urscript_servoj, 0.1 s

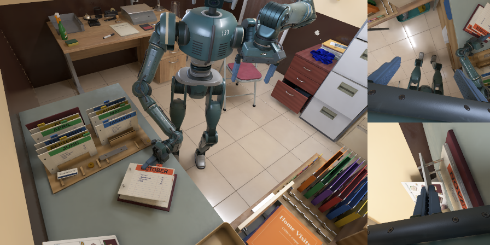R joints 43 23 -79 64 -32 -86 31, 602 -296 69, 73 -67 -10, -1 13 -99, 3. L joints 133 15 -112 67 -49 98 -133, 492 86 489, 0 0 -100, 0 -100 0, 110. Torso joints 467. Base. Camera 1090 -203 889, -68 8 -73, 4 100 8
servoj([0.7499, 0.4038, -1.3851, 1.1162, -0.5670, -1.4955, 0.5381]) # right
rq_move(247) # right
servoj([2.3128, 0.2637, -1.9628, 1.1774, -0.8570, 1.7114, -2.3205]) # left
rq_move(0) # left
set_torso([0.467])
set_base([0.000, 0.000, 0.0000])

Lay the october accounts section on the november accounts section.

servoj([0.7461, 0.4007, -1.3860, 1.1097, -0.5709, -1.4947, 0.5449]) # right
rq_move(254) # right
servoj([2.3132, 0.2641, -1.9628, 1.1783, -0.8569, 1.7112, -2.3201]) # left
set_base([0.000, 0.000, 0.0001])
